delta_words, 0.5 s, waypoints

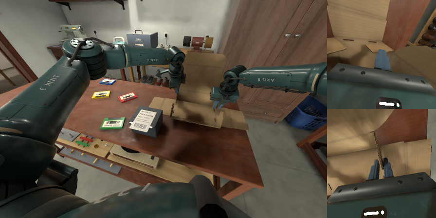R 288 376 452, 8 96 27, 97 -1 -24, 13. L 77 327 530, 14 94 30, 26 -33 91, 0. Base. Head 17 41. Camera 415, 0 66 75, 100 0 0

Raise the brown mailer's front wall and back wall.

R left 3 up 42 near 10 tipaway 0 open 1 L left 3 down 15 near 10 ccw 1 tipleft 1 open 1 B500500500
